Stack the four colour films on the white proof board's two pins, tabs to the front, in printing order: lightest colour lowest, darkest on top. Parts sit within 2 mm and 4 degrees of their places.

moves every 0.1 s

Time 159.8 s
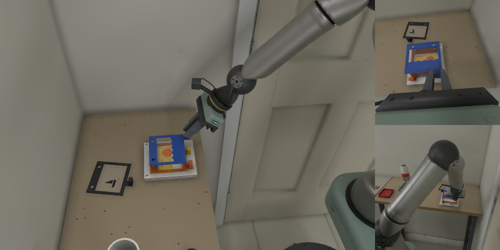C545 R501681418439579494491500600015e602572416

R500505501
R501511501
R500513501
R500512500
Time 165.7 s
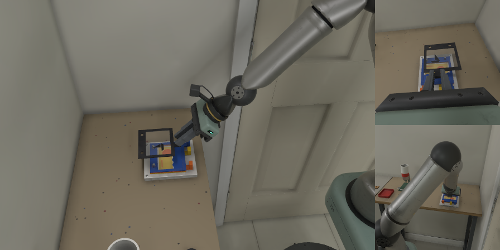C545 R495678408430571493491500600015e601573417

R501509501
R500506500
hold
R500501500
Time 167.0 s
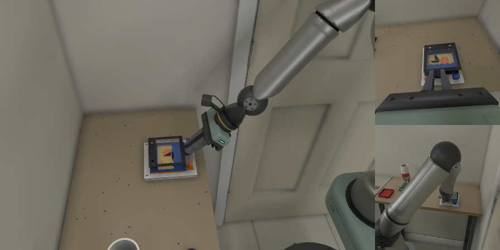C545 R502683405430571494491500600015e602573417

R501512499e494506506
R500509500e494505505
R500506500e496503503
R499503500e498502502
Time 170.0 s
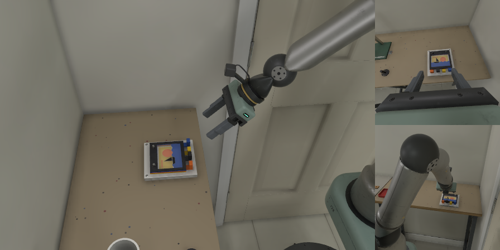C545 R515660405430572494491500600070e628563406

hold
hold
hold
hold
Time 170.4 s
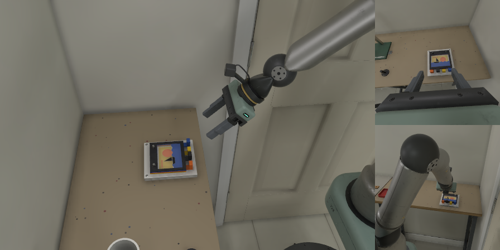C545 R515660405430571494491500600070e628563406

hold
hold
hold
hold
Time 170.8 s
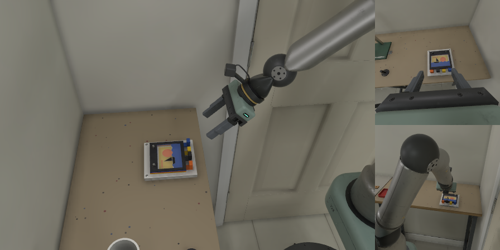C545 R515660405430571494491500600070e628563406

done
